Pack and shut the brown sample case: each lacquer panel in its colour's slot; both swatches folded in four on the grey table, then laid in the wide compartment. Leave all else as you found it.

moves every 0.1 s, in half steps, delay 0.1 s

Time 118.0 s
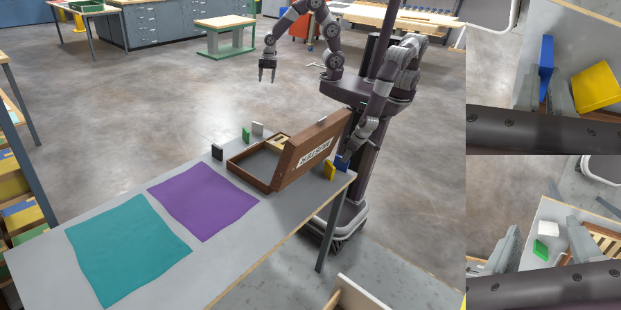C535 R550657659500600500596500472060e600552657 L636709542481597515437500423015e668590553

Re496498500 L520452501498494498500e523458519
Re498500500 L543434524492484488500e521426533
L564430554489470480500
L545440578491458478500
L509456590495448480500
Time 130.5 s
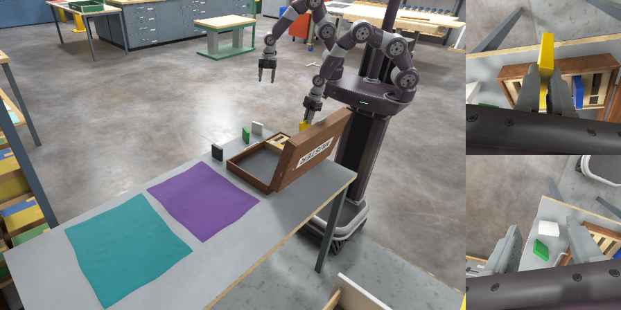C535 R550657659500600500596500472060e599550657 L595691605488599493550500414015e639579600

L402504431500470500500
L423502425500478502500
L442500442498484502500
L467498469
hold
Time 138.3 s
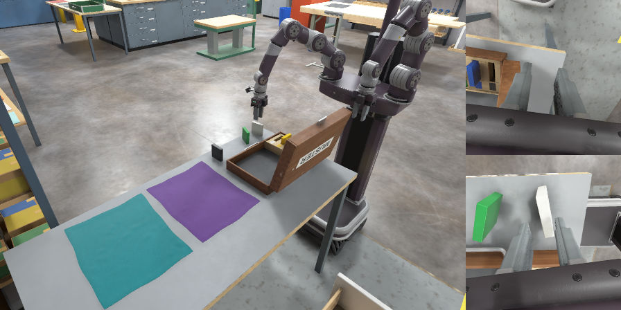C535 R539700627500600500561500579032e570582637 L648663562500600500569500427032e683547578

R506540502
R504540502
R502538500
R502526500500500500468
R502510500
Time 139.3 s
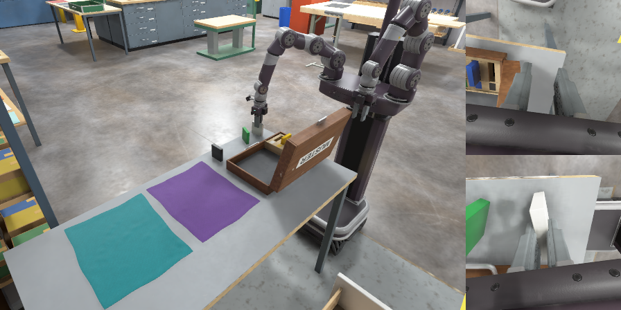C535 R539710628500600500560500580015e568587636 L648663562500600500569500427032e683548578

R506394500500502500500
R510392492500514500500
R521412481500534498500
R527444469500548498500
R527472465500554498500
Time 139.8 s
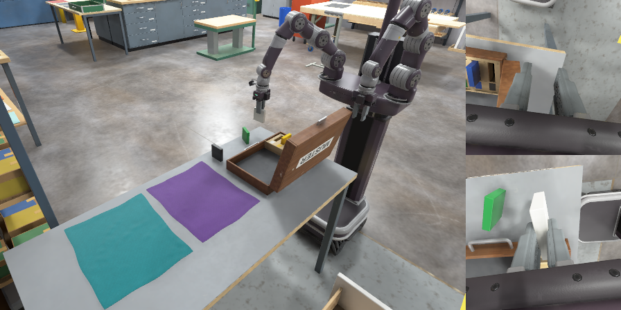C535 R542686625499600500573501569015e580569636 L648663562500600500569500427032e683548578

R529490463500558498500
R531496463498558498500
R531498465498558500500
R531498465500558500500
R531498465500558498500
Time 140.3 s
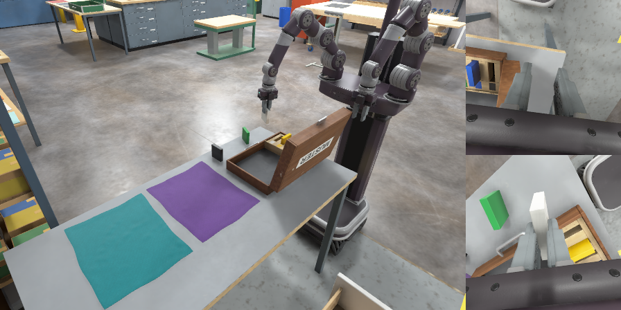C535 R549684615499600501598500521015e584567630 L648663562500600500569500427032e683548578

R531498465500558498500
R531498465502558498500
R531498465504556498500
R531498467508556496500
R531498469510556494500
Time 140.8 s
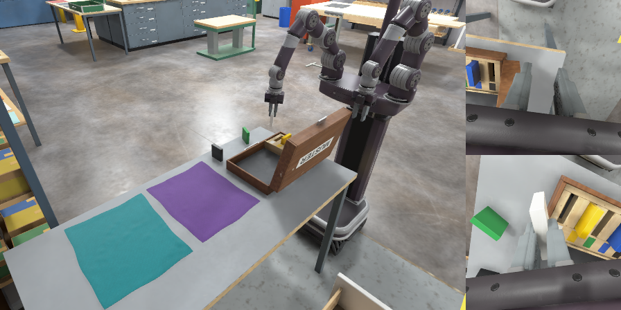C535 R557684606502600504595500467015e588568623 L648663561500600500569500427032e683548578

R531508469512556492500
R531526471512554490500
R525542477510542492500
R512552486504524496500
R506542496
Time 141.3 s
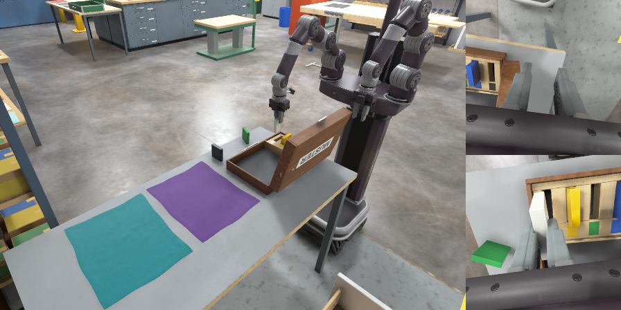C535 R564691598512598513571500429015e586577614 L648663561500600500569500427032e683548578

R504518502500502500500
hold
hold
hold
R500502500
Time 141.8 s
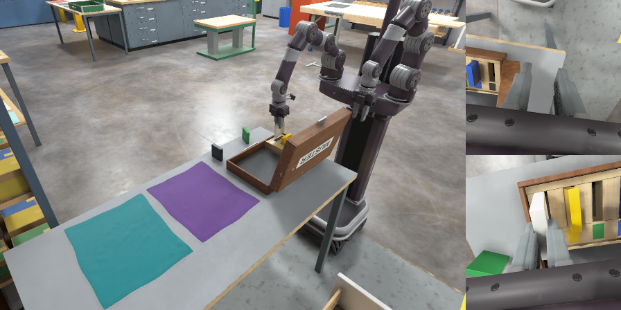C535 R565695598513598512569500428015e585578613 L648663562500600500569500427032e683548578

R502506500
R502508500
R504508498
R504508498498502500500
R502508500
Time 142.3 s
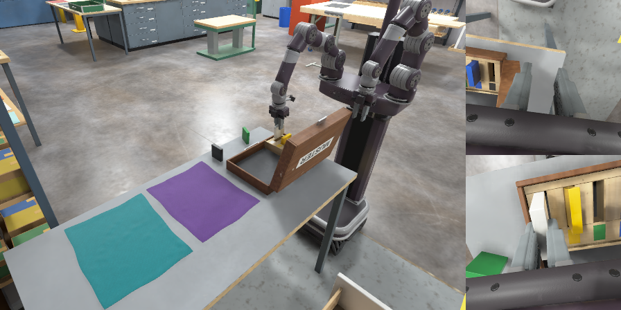C535 R565698597513598512569500428015e584580612 L648663561500600500569500427032e683548578

R502508500
R502510500
R500510500
R498508498
R498506498498500502500
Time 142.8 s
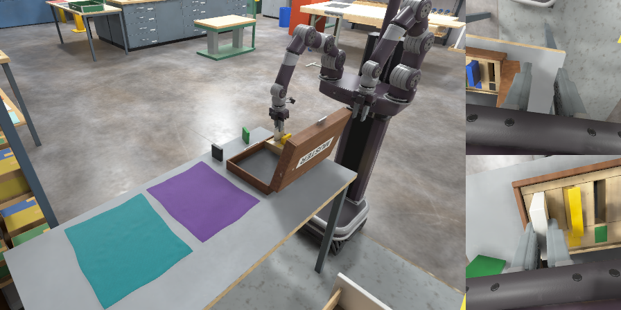C535 R565701597513598512568500427015e583583612 L648663561500600500569500427032e683548578

R502506500496500506500
R504506502494500508500
R504504502494500508500
R502506502494500508500
R502508504494500506500
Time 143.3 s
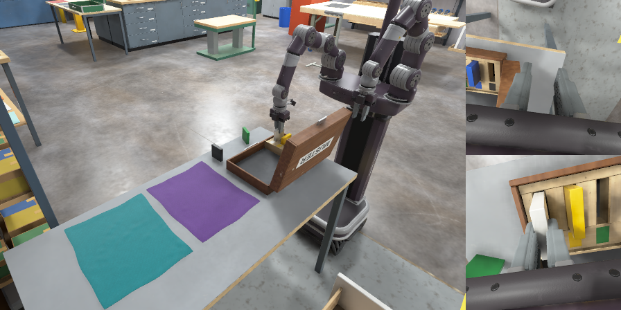C535 R565703598508599507568500427015e584582612 L649663562500600500569500427032e683548578

R504508504492500506500
R504506502494500508500
R504506502494500508500
R504506504494500506500
R504508504496500504500
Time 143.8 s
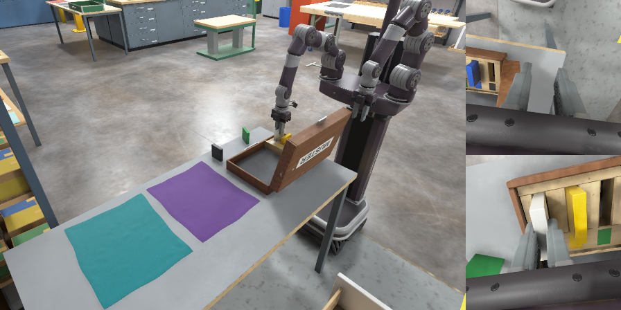C535 R566705598501600501569500427015e584582613 L648663561500600500569500427032e683548578

R504508502498500502500
R502508502
R502510502
R502510502
R502508500
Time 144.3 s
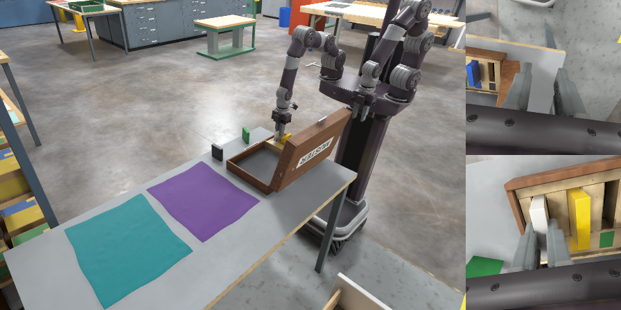C535 R566708599500600500569500427015e583584612 L648663561500600500569500427032e683548578

R502508500
R502510502
R502506502
hold
R502498502
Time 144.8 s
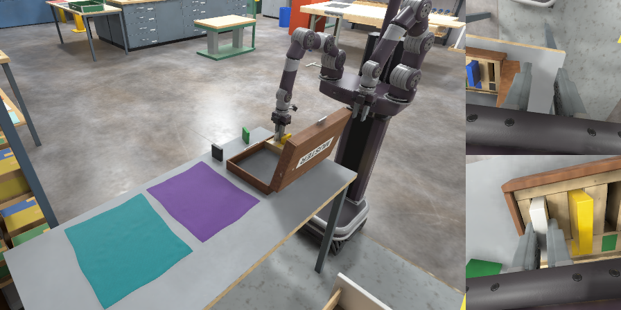C535 R566710599500600500569500427015e582586612 L649663561500600500569500427032e683548578

hold
hold
hold
hold
hold
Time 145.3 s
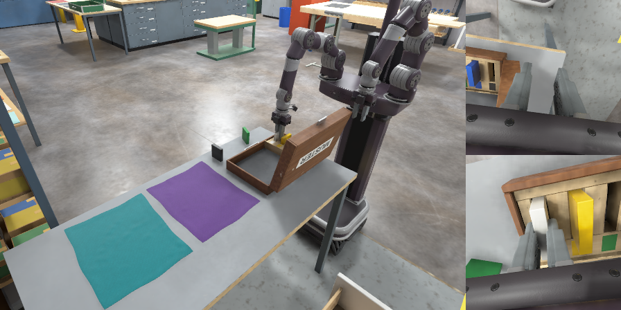C535 R566710599500600500569500427015e582585612 L648663561500600500569500427032e683548578

R502498500500500500517
hold
hold
hold
R502486502
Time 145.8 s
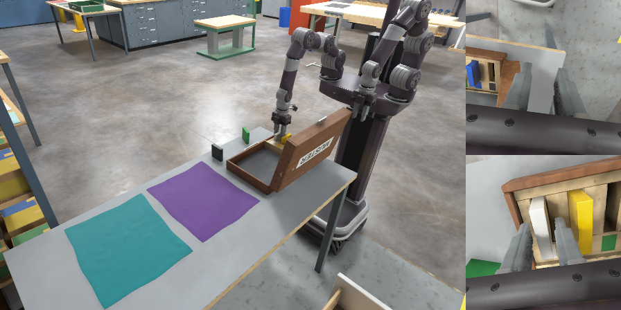C535 R566710599500600500569500427032e583585612 L648663561500600500569500427032e683548578

R500462504500498500500
R482452511500486500500
R453462526500468500500
R433478538502454500500
R422490541502448500500
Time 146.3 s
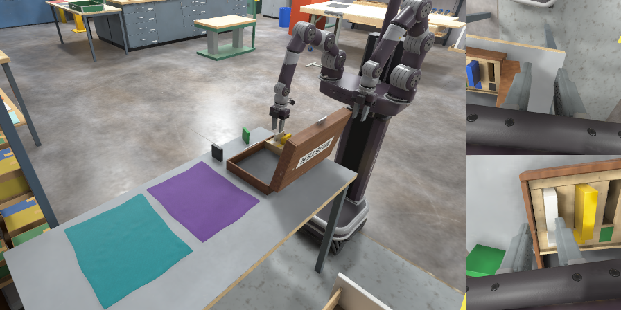C535 R559701602500600500580499439032e581580619 L649663561500600500569500427032e683548578

R420496541502446502500
R420498541500444502500
R423498535500444502500
R425496527502446502500
R427496515502446502500
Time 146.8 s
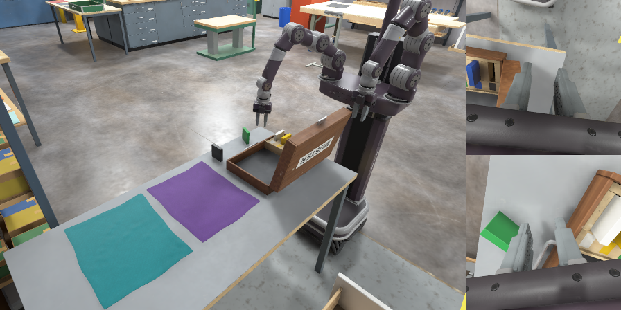C535 R538701612501600499599499486032e572585628 L648663562500600500569500427032e683548578

R430496500502446502500
R443498484502452502500
R457498470500460502500
R475496471500474502500
R491496486500488502500
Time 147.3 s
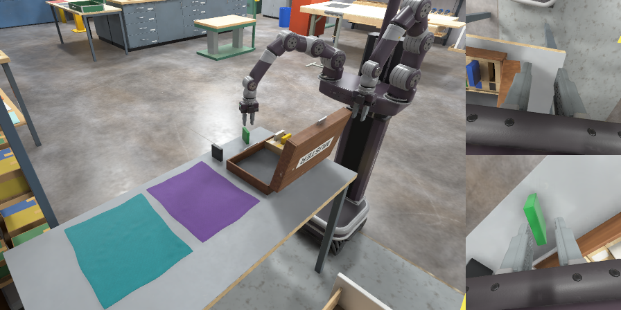C535 R522701609501600500596499530032e568594627 L648663562500600500569500427032e683548578

hold
R502498500
hold
R502510498
R502532498500502502500
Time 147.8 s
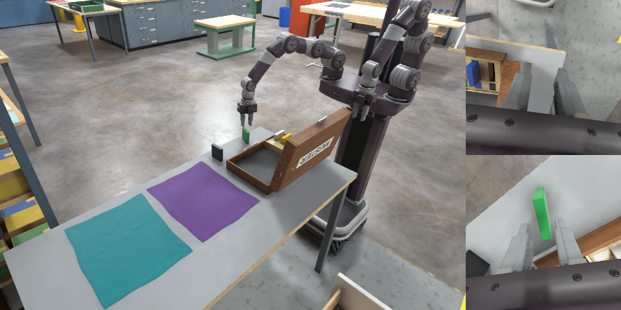C535 R521701608500600500595500532032e567595627 L648663562500600500569500427032e683548578

R502548500
R502554500
R502540500498500500468
R502518500
R504502500500500502500
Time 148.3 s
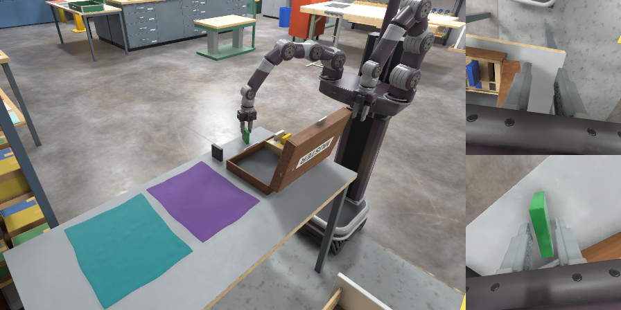C535 R521712608500600500595500532015e565603626 L648663562500600500569500427032e683547578

R504500500
R502484500
R502458500
R504422500500502500500
R510390498500504500500
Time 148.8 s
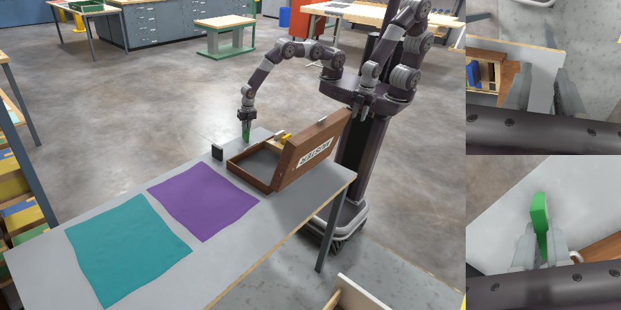C535 R521707608499600500595501531015e567596627 L648663561500600500569500427032e683548578

R534394487500516500500
R571428466500538498500
R598464451500552498500
R608484448500558498500
R610494448500558498500
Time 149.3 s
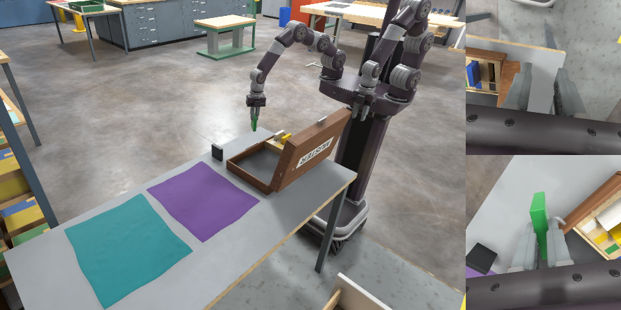C535 R537688600498600500600502502015e580577622 L648663562500600500569500427032e683548578

R612498448500560496500
R612498448502560496500
R612498450506558492500
R610502452510556490500
R606510456514556487500
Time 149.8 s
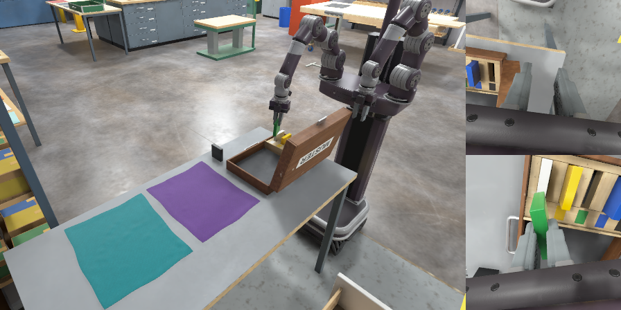C535 R566687587502600505586501449015e594572610 L648663562500600500569500427032e683548578

R585522465514544487500
R553538480510526490500
R526536491504514494500
R510518498
hold
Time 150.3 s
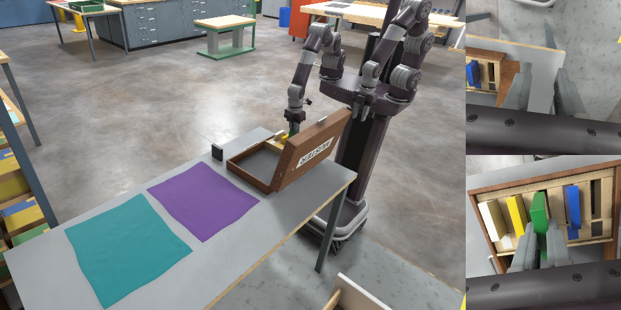C535 R581695580512598513568501427015e597579602 L648663561500600500569500427032e683548578

R502498502
hold
R502502500
R502506502
R502508504
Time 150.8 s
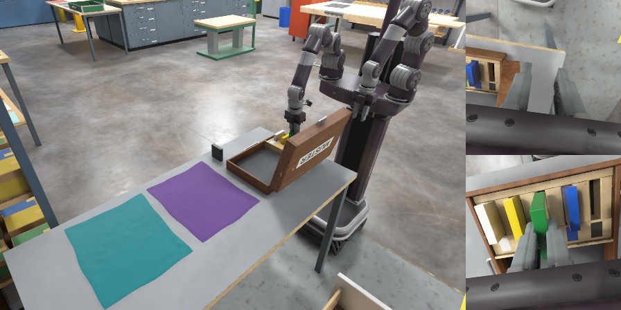C535 R581695580512598512568501427015e597580602 L648663561500600500569500427032e683548578

R502508504498500502500
R502508502
R502508502500498502500
R502508502
R502508502
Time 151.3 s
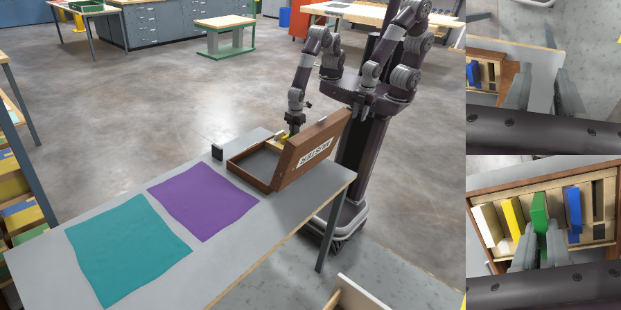C535 R582698580511599512569501428015e596581601 L648663561500600500569500427032e683548578

R500508500
R498508498
R498506500498500502500
R500506500
R502506500496500504500
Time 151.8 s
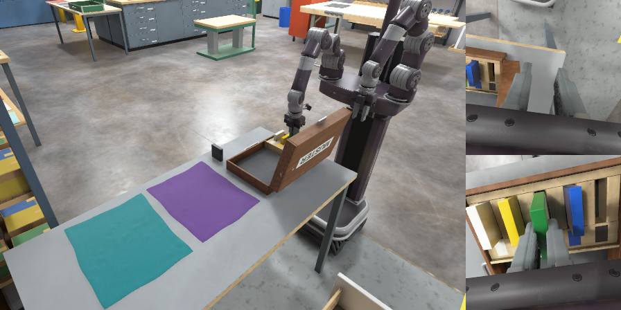C535 R581701580510599511569501428015e596583601 L648663561500600500569500427032e683548578

R504506502494500506500
R502506502492500508500
R502506502494500508500
R502506502494500506500
R504506502494500506500
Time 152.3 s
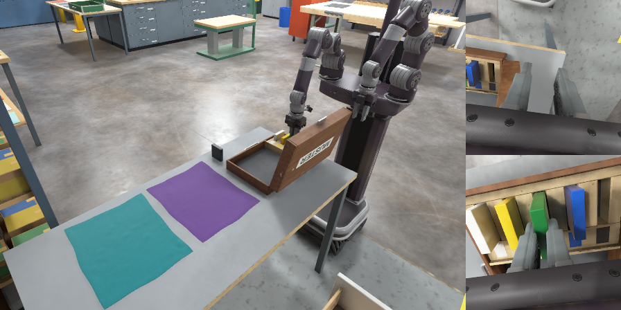C535 R582703581505600506569501428015e597582601 L649663561500600500569500427032e683548578

R504506502494500506500
R504506502494500506500
R504506504494500506500
R504506504494500506500
R504508502
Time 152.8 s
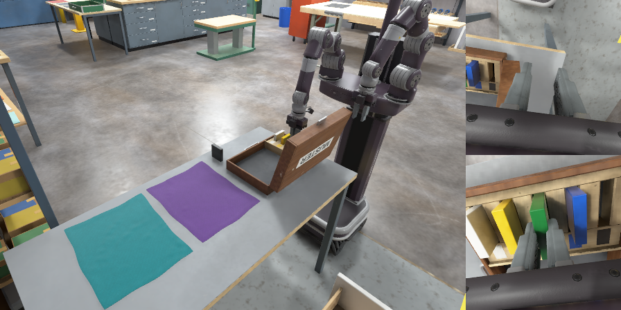C535 R583705581499600500569501427015e598582601 L648663561500600500569500427032e683548578

R502508502500500502500
R502508502
R502508502
R502508502
R500508502
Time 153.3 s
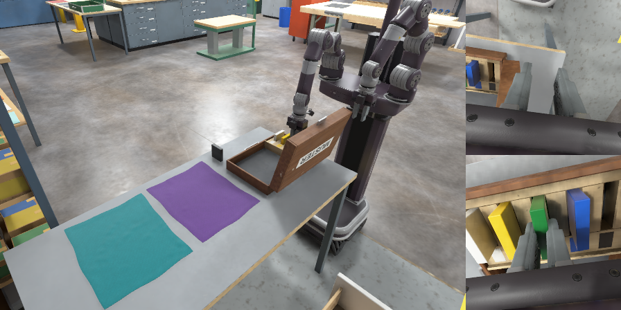C535 R583708582498600500569501427015e597584600 L648663561500600500569500427032e683548578

R500510502
R502510502
R502506502
R502498502
hold
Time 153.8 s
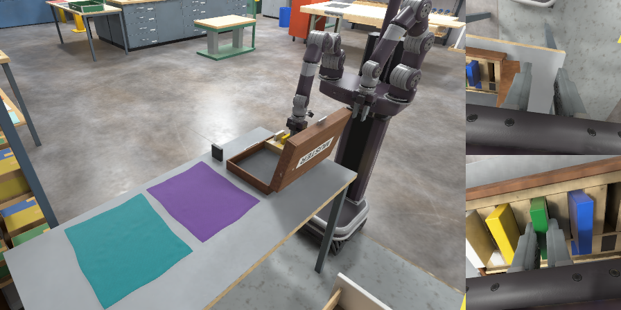C535 R583710582498600500569501427015e597586600 L649663561500600500569500427032e683548578

hold
hold
hold
hold
R502498502500500500517
